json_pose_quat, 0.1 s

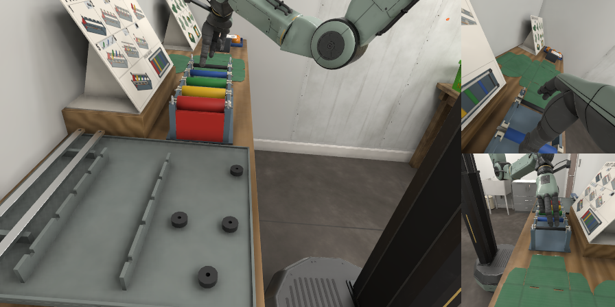R 549 -473 1000, 20 -2 -98, -8 -100 0, 114, tips 20 -12 148, 30 124 150, 7 117 150, -13 49 80. Base. Camera 485 516 1268, -4 -83 -55, -100 0 8
{"arm": {"position": [0.549, -0.473, 1.000], "rotation": [0.004, 0.994, -0.038, 0.101], "gripper": 0.114, "thumb": [0.020, -0.012, 0.148], "index": [0.030, 0.124, 0.150], "middle": [0.007, 0.117, 0.150], "ring": [-0.013, 0.049, 0.080]}, "base": [0.000, 0.000, 0.000]}

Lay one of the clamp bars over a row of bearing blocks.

{"arm": {"gripper": 0.115, "thumb": [0.019, -0.013, 0.148], "index": [0.030, 0.125, 0.150], "middle": [0.008, 0.126, 0.150]}}
